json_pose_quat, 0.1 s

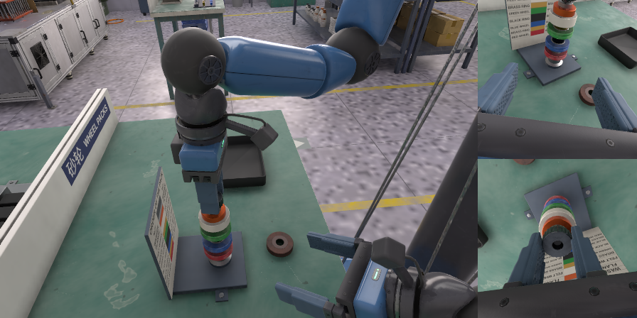R 514 -158 184, 0 0 -100, 58 81 0, 35. L 444 -8 131, 40 -85 -35, -90 -43 0, 93. Camera 634 171 531, -36 -70 -62, -87 49 -4
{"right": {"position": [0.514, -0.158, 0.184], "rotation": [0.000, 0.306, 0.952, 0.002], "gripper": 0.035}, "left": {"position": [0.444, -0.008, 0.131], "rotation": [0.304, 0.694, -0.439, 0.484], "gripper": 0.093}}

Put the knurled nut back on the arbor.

{"right": {"position": [0.516, -0.157, 0.182], "rotation": [0.001, 0.523, 0.852, 0.001], "gripper": 0.000}, "left": {"position": [0.444, -0.009, 0.130], "rotation": [0.304, 0.694, -0.438, 0.484]}}
